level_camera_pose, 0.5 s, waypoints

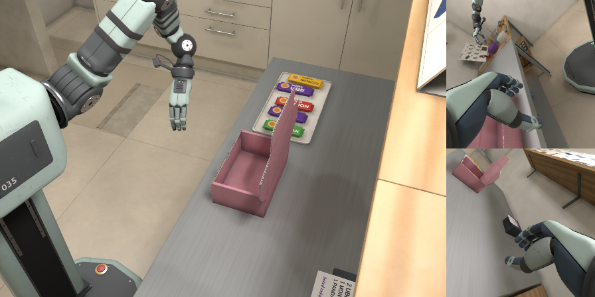R -128 791 273, 36 90 23, 76 -43 49, 30, tips 13 18 104, 18 60 105, 3 60 105, -10 61 102. L -136 809 980, 0 100 0, 10 0 99, 66, tips 13 0 104, 18 -78 105, 3 -79 105, -10 -79 102. Base. Camera 1779, -1 69 72, 100 1 0
R468698318536590523576457549030t500500500i500500500m500500500r500500500 L466702495500600500510500599066t500500500i500500500m500500500r500500500 B500500500

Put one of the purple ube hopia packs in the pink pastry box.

R468697319536590522576457549030 L466702496500600500510500599066 B471584478
